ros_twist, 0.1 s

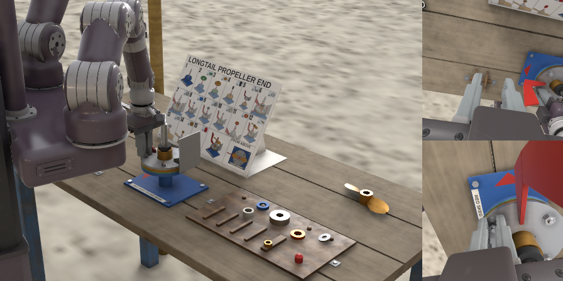R 327 185 105, 0 0 -100, 96 28 0, 12. L 401 414 307, 0 0 -100, 26 -96 0, 30. Base. Camera -368 -1420 945, 45 79 -42, 87 -50 0

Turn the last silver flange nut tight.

right_twist: {linear: {x: 0.000, y: 0.000, z: 0.000}, angular: {x: 0.02, y: -0.01, z: 0.00}}
right_gripper: {position: 0.027}
left_twist: {linear: {x: 0.000, y: 0.000, z: 0.000}, angular: {x: 0.00, y: 0.00, z: 0.00}}
left_gripper: {position: 0.030}
cmd_vel: {linear: {x: 0.000, y: 0.000}, angular: {z: 0.00}}
